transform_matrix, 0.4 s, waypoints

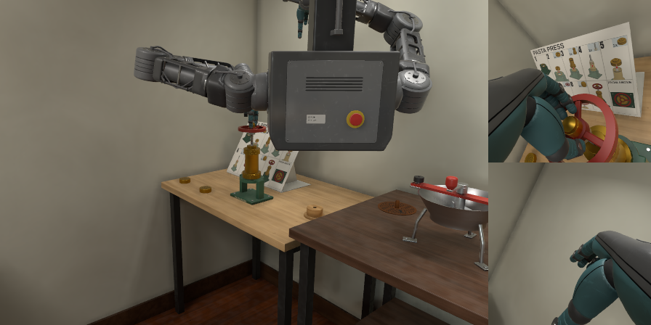R 517 14 694, 52 1 -85, 84 -19 51, 96, tips 15 -12 123, 21 106 124, 4 106 125, -13 107 122. L 451 210 319, 0 0 -100, -98 18 0, 38, tips 16 -21 124, 24 -74 126, 6 -74 125, -10 -42 61. Base. Camera -1128 221 564, 97 1 -25, 1 -100 0
right matrix: 0.157 0.840 0.520 0.517 0.982 -0.189 0.008 0.014 0.105 0.509 -0.854 0.694; gripper: 0.096; thumb: 0.015 -0.012 0.123; index: 0.021 0.106 0.124; middle: 0.004 0.106 0.125; ring: -0.013 0.107 0.122
left matrix: -0.175 -0.984 0.005 0.451 -0.985 0.175 -0.001 0.210 0.000 -0.005 -1.000 0.319; gripper: 0.038; thumb: 0.016 -0.021 0.124; index: 0.024 -0.074 0.126; middle: 0.006 -0.074 0.125; ring: -0.010 -0.042 0.061
base: 0.000 0.000 0.000

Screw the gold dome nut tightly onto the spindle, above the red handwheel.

right matrix: 0.158 0.840 0.520 0.517 0.982 -0.189 0.008 0.014 0.105 0.509 -0.854 0.694
left matrix: -0.176 -0.984 0.005 0.445 -0.984 0.176 -0.002 0.210 0.001 -0.005 -1.000 0.348; gripper: 0.063; thumb: 0.015 -0.005 0.124; index: 0.024 -0.088 0.126; middle: 0.006 -0.089 0.125; ring: -0.010 -0.041 0.066
